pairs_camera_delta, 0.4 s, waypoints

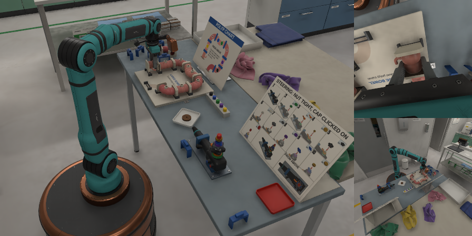R -131 -304 1846, 1 78 63, -38 -58 72, 39. Base. Camera 1848, 0 -78 -63

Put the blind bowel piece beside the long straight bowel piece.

position x=+5 y=+14 z=+15 rotation rx=+0.0 ry=+0.0 rz=+0.1 grip=-10
